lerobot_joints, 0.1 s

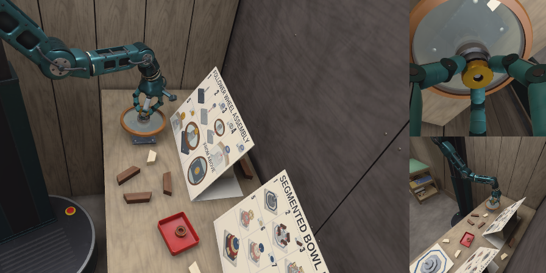R joints -91 29 61 -5 -62 -171, 75 478 111, -2 -21 -98, -12 -97 21, 31, tips 0 -24 153, 20 11 153, -21 12 153. Torso joints 837. Base. Camera 868 11 876, -52 53 -67, 58 80 18
{"j1.pos": -91.0, "j2.pos": 28.8, "j3.pos": 60.6, "j4.pos": -4.6, "j5.pos": -61.6, "j6.pos": -170.6, "grip.pos": 21, "thumb_x.pos": 0.0, "thumb_y.pos": -24.3, "thumb_z.pos": 152.8, "index_x.pos": 19.7, "index_y.pos": 11.4, "index_z.pos": 153.0, "middle_x.pos": -21.2, "middle_y.pos": 12.2, "middle_z.pos": 153.0, "t1.pos": 836.8, "forward.pos": 0.0, "left.pos": 0.0, "turn_left.pos": 0.0}

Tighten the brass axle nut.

{"j1.pos": -91.1, "j2.pos": 29.0, "j3.pos": 60.1, "j4.pos": -7.5, "j5.pos": -62.3, "j6.pos": -163.1, "grip.pos": 10, "thumb_x.pos": 0.0, "thumb_y.pos": -10.0, "thumb_z.pos": 146.1, "index_x.pos": 2.3, "index_y.pos": 1.7, "index_z.pos": 142.6, "middle_x.pos": -1.9, "middle_y.pos": 1.6, "middle_z.pos": 142.4, "t1.pos": 836.8, "forward.pos": 0.0, "left.pos": 0.0, "turn_left.pos": 0.0}
